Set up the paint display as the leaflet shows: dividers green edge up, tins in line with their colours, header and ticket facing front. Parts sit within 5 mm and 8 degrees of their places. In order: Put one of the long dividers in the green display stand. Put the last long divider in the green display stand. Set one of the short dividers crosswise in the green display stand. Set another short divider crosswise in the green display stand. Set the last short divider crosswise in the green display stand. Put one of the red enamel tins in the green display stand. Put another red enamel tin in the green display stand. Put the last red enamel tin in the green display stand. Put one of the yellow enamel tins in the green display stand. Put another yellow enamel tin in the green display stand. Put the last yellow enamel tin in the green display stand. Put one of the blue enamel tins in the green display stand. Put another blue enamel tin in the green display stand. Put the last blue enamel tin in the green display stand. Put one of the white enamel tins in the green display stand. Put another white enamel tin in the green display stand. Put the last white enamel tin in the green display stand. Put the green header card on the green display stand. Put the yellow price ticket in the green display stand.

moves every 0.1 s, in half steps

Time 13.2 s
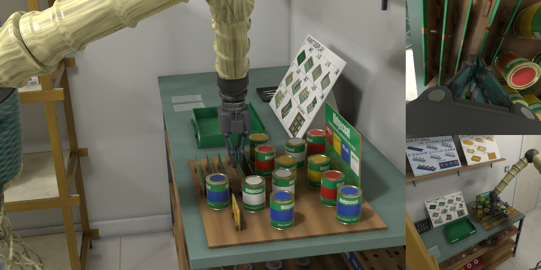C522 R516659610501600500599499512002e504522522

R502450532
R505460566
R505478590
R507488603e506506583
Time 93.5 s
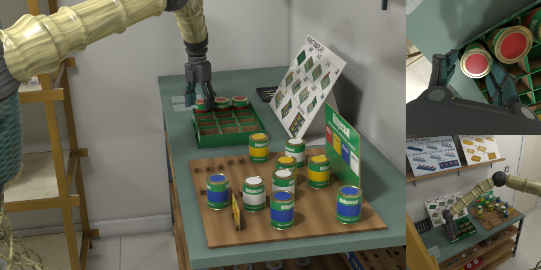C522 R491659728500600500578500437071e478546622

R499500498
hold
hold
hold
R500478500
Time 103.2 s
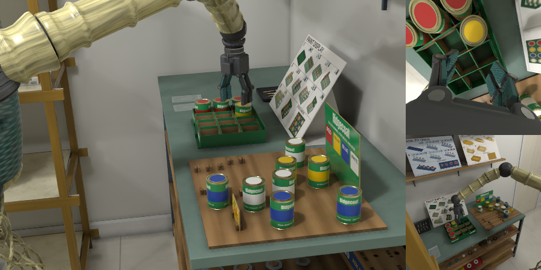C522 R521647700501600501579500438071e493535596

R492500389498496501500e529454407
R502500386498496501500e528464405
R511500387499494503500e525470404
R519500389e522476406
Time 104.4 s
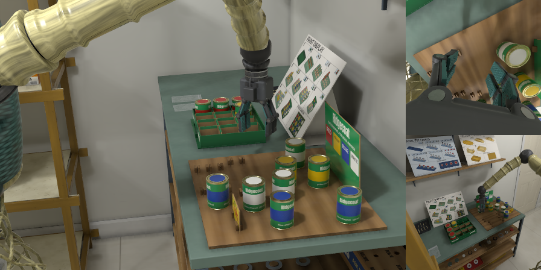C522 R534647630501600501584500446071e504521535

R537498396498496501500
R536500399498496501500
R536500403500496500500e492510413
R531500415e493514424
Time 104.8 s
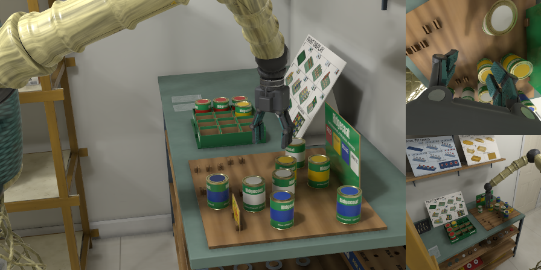C522 R542647608500600501586500449071e503523515

R526500428500498500500e493514439
R520502449e493508457
R514502465e496506473
R507500481497498499500e498504487
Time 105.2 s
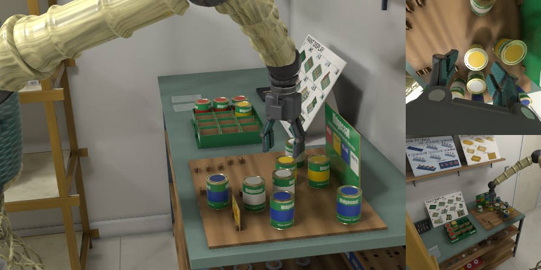C522 R547647596500600501586501449071e502525504

Re499500498
hold
hold
hold
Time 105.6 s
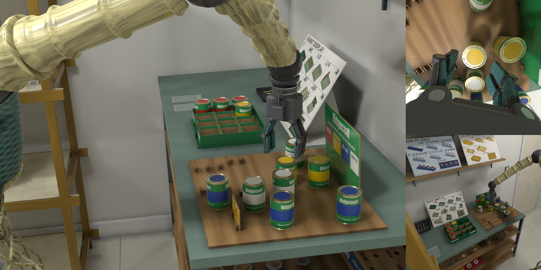C522 R548647595500600500587500450071e502525504

hold
hold
R498498501
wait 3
R497522499
R497544499
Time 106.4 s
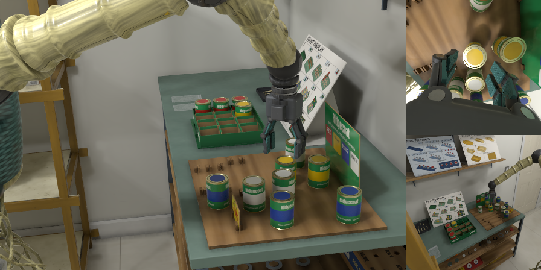C522 R548647595500600501587500450071e502525505

R497552499
R498542501
R498524501
R498506501
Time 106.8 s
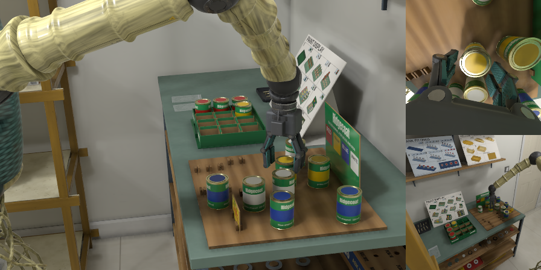C522 R547658595500600500587500450071e504529508

hold
hold
R498500501500500500472
hold
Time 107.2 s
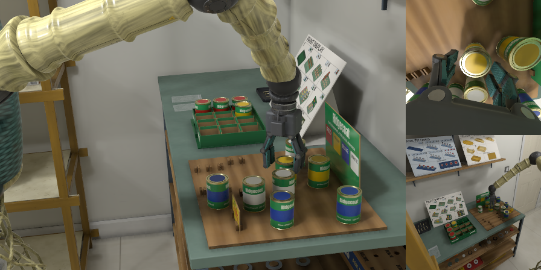C522 R547658595500600500587500450071e504529508

hold
R498498501
hold
hold
R498478501e495494489
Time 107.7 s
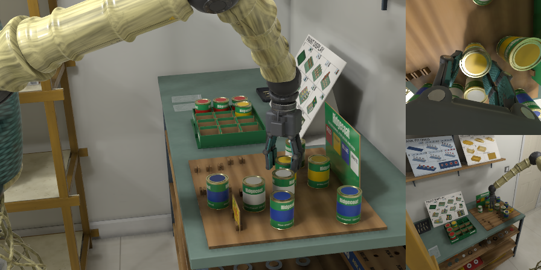C522 R547658595500600501587500450056e504529508

R498454501e490484483
R498428505e485474478
R495412513e483466484
R487416539500502500500e487462510
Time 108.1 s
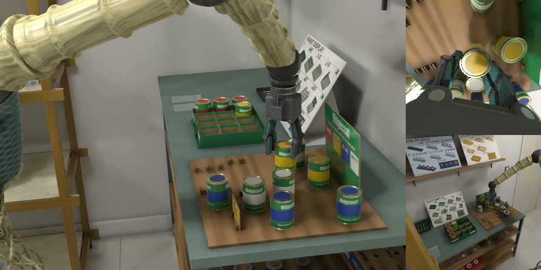C522 R547645596500600501587500450056e501524504

R479432568500504500500e494462543
R472458591497504499500e502470570
R469478603500504500500e506480583
R467492604500504500500e508488587
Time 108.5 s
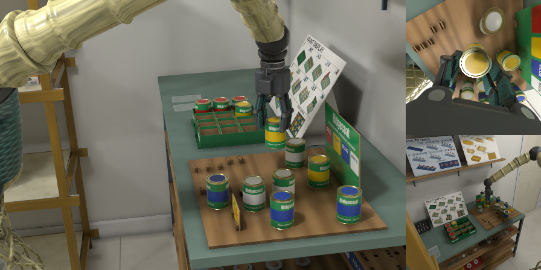C522 R541635613500600500585500448056e501517517

R468496601502504499500e506492588
R468498601502504499500e504494589
R467498604502504499500e501496590
R465498605e499500591
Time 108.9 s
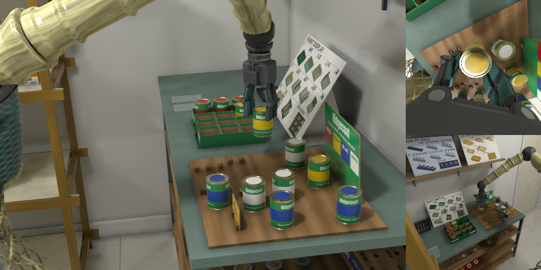C522 R534635635500600500584500445056e502516537

R467498604502504499500e494502591
R466498602502504499500e492504590
R466498602500504500500e490506591
R468498601500504500500e489510589
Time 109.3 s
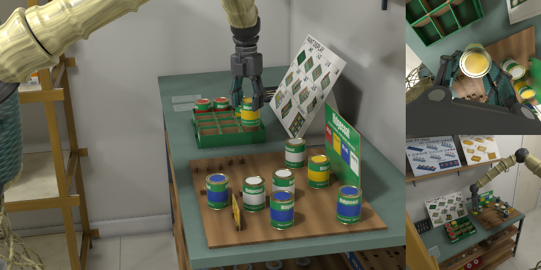C522 R528635655500600500582500443056e500517557

R469496603502504499500e486512586
R467498604502504499500e483514586
R466498602502504499500e479516587
R466498602502504499500e477518586
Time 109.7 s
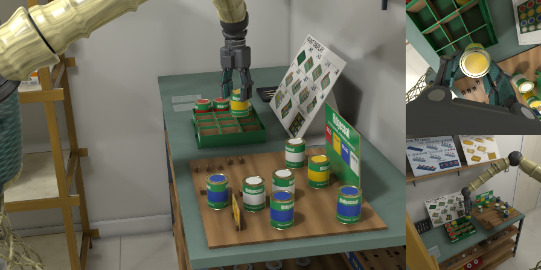C522 R520635679500600500580500440056e496520576

R467498604e474522585
R468498601502504499500e473526588
R468500597e470528583
R473504583501504497500e473528570
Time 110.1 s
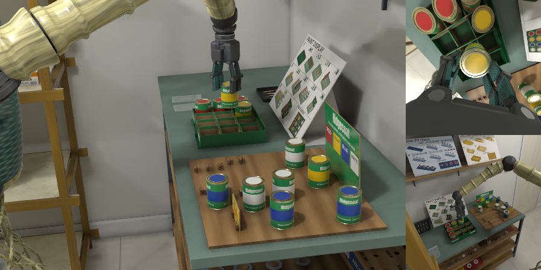C522 R514635699500600500579500438056e490526595

R478506570e475526560
R484508550502502499500
R491512533
R496508515
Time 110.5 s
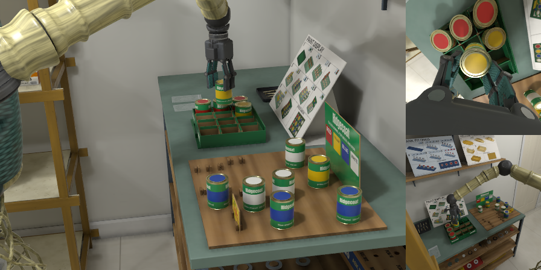C522 R509637712500600500578500437056e486531605

hold
hold
hold
hold
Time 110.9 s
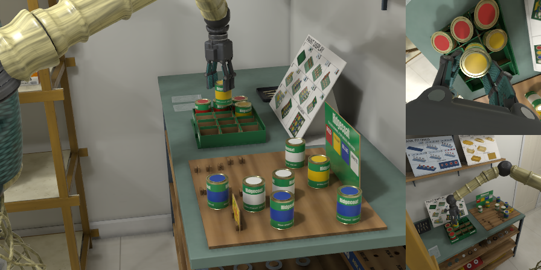C522 R509638713500600500578500437056e486531606

hold
hold
R500498500
hold
R500498500
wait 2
R499512498
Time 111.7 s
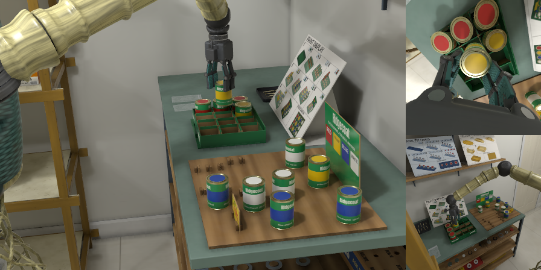C522 R509638713500600500578500437056e486531606

R496530497
R496546497
R499552498
R498556501e507538510
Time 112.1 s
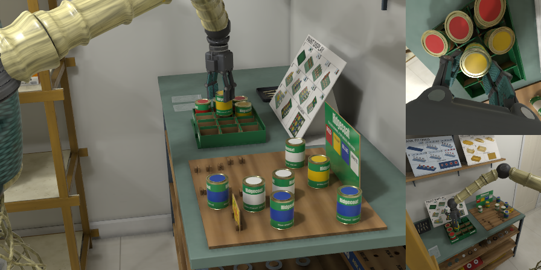C522 R509648713500600500578500437056e486536607

R498556501
R499552498
R499540498
R497522499
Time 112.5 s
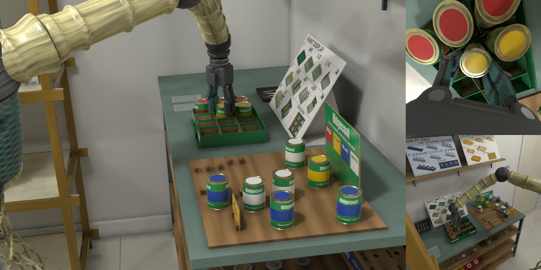C522 R509659713500600500578500437056e487543609

hold
R500500500
hold
R500502500500500500515
hold
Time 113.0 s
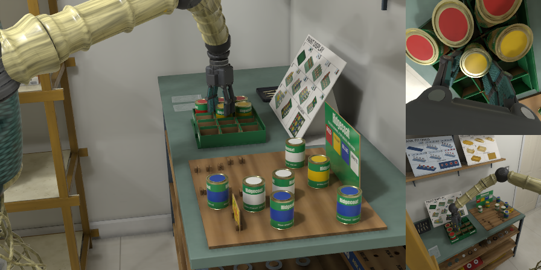C522 R509659713500600500578500437057e487543610

hold
hold
hold
hold
R500478500
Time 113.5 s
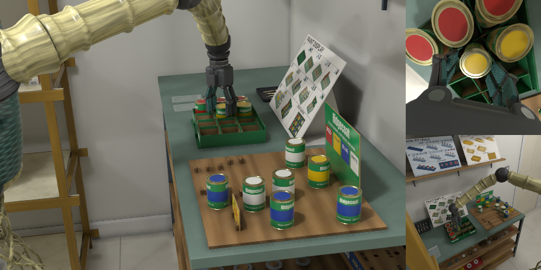C522 R509659713500600500578500437071e487543610

R501454497
R506432484500502500500e507458472
R513426467498506501500
R530438442500510500500
